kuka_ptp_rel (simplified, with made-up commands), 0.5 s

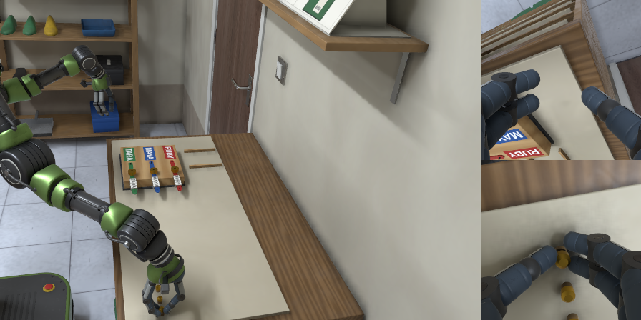R joints 42 26 60 19 -54 132, 532 -624 37, -9 -15 -99, -99 8 7, 6, tips 0 -12 145, 12 11 146, -12 13 147. L joints 17 -11 124 -16 -79 -134, 436 329 140, 16 -18 -97, 50 86 -8, 35, tips 0 26 146, 12 -26 147, -12 -25 146. Torso joints 759. Base. Camera 418 -1424 957, 28 82 -51, 96 -27 10

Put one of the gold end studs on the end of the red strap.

R: PTP_REL {A1 -9.08, A2 -7.29, A3 18.28, A4 -3.46, A5 -9.77, A6 6.74}
R: GRIP(0.0)
R: SET_middle({middle_x 0.0, middle_y -1.2, middle_z 0.3})
L: GRIP(35.4)
